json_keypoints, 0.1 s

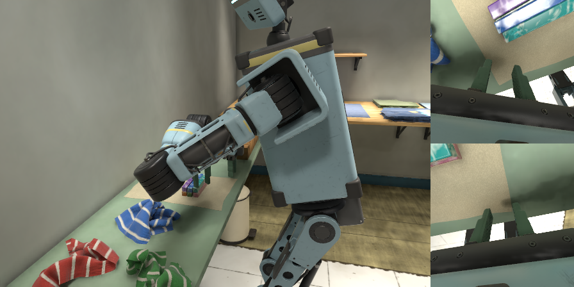R 233 -116 39, 1 1 -100, -1 -100 -1, 36. L 296 74 76, 0 -1 -100, -62 -78 1, 36. Base. Camera -40 988 548, 28 -90 -32, -96 -28 -3
{"right": {"points": [232.0, -116.7, 159.2, 233.1, -88.0, 39.4, 232.8, -144.0, 39.1]}, "left": {"points": [295.7, 74.4, 196.0, 278.2, 51.6, 76.1, 313.2, 95.4, 75.8]}, "base": [0.0, 0.0, 0.000]}

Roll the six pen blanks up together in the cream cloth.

{"right": {"points": [230.5, -111.9, 156.2, 231.7, -83.1, 36.4, 231.4, -139.1, 36.1]}, "left": {"points": [282.3, 79.5, 189.0, 267.3, 54.1, 69.3, 295.5, 102.7, 68.7]}, "base": [-0.1, -0.1, 0.000]}
